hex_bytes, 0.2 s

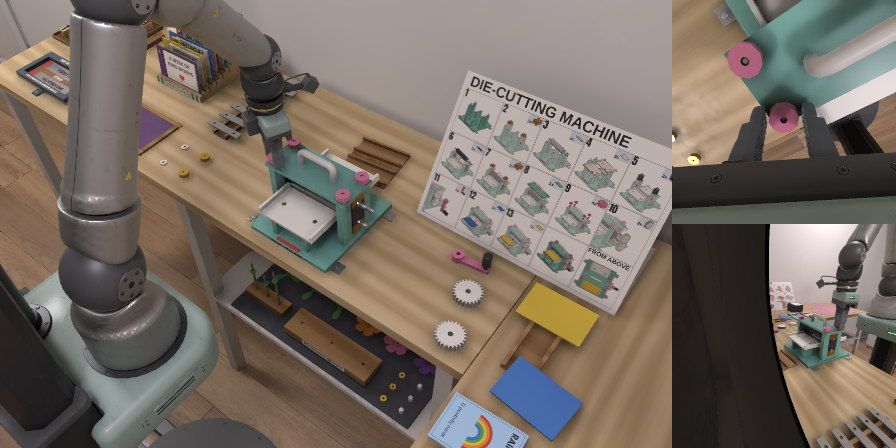R -160 834 935, 0 100 0, 43 0 -90, 33. Camera 981, -4 74 67, 100 5 0

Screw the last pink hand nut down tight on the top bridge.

8078007FD7FF80424EB3F
